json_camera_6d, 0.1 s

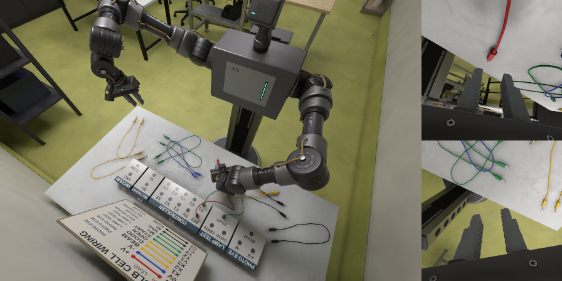R -319 -167 822, 24 46 86, -97 19 17, 26. L 47 134 948, -9 -20 98, -99 15 -6, 26. Base. Camera 946, 3 -53 -84
{"right": {"position": [-0.319, -0.167, 0.822], "rotation": [0.084, 0.869, -0.488, -0.967, 0.190, 0.172], "gripper": 0.026}, "left": {"position": [0.047, 0.134, 0.948], "rotation": [0.135, 0.968, 0.211, -0.987, 0.151, -0.062], "gripper": 0.026}, "base": [0.000, 0.000, 0.000]}

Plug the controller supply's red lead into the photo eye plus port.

{"right": {"position": [-0.319, -0.167, 0.822], "rotation": [0.084, 0.869, -0.488, -0.967, 0.190, 0.171], "gripper": 0.026}, "left": {"position": [0.048, 0.133, 0.965], "rotation": [0.038, 0.974, 0.222, -0.997, 0.053, -0.062], "gripper": 0.026}, "base": [0.000, 0.000, 0.000]}
